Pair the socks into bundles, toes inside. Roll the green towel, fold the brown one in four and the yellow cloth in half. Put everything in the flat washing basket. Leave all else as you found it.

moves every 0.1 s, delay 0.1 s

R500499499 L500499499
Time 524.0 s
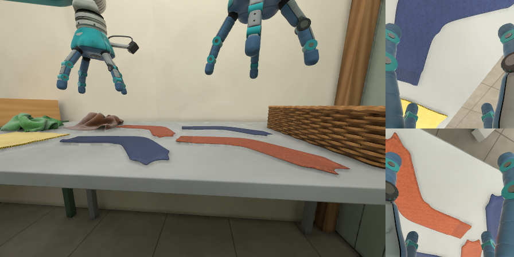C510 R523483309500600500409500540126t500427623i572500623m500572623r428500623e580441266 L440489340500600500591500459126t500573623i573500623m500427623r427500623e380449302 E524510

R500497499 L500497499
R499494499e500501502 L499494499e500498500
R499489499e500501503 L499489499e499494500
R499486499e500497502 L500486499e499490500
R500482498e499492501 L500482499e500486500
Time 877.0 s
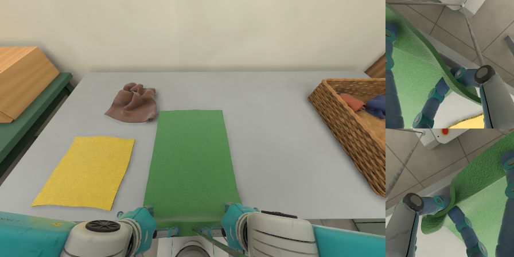C555 R523607255495599514473485595003t500490621i575500622m500506619r424500622e596539234 L471609254504598517482518403001t500509621i575500621m500495620r417500619e400534249 E500554

R499492514490506496500 L500495509488493502500e504495514
R499493513491506497500 L500496509489493503500
R500495508494504498500 L500497505493496502500
L500498501
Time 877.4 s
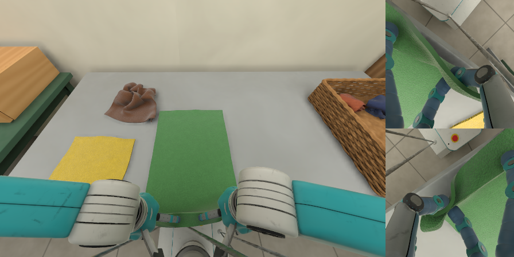C555 R522605260500600501481499598003t500490621i575500622m500506619r424500622e592540239 L471608257500600501490501400001t500510622i575500622m500495620r417500619e402532254 E500554

hold
hold
hold
hold
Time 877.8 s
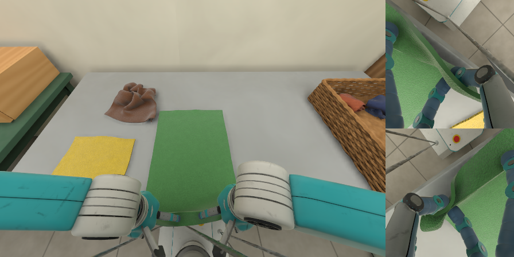C555 R522604261501600500482500598003t500490621i575500622m500506619r424500622e591540240 L471608257500600500491500400001t500510622i575500622m500495620r417500619e402532255 E500554

L500499499
hold
hold
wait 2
Re503502503 Le499503501
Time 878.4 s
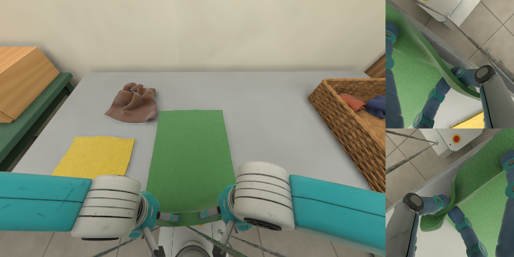C555 R522604261500600500482500598003t500490621i575500622m500506619r424500622e591540240 L471608257500600500491500400001t500510622i575500622m500495620r417500619e402532255 E500554

Re503506503 L500498499e498506502
R500498500e503510502 Le497509503
Re503513502 L500498500e497511503
Re503515502 Le497513504
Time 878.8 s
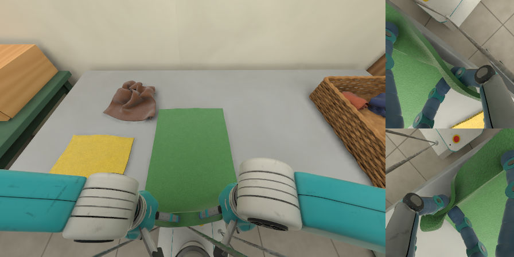C555 R522601261500600500481500598003t500490621i575500622m500506619r424500622e592538241 L471604257500600500490500400001t500510622i575500622m500495620r417500619e402530255 E500554

Re503517502 Le497515504
Re503518503 Le497516505
Re502519504 Le497516505
Re501519503 Le498516505
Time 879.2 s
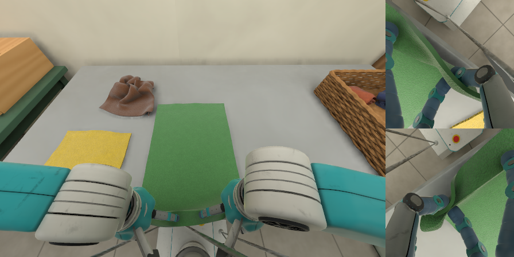C555 R522591261500600500481500598003t500490621i575500622m500506619r424500622e593538242 L471595257500600500490500400001t500510622i575500622m500495620r417500619e400529258 E500554

Re501518503 L501499500e499516505
Re500516503 Le499514504
Re500514503 Le499512503
Re500511502 Le499510503
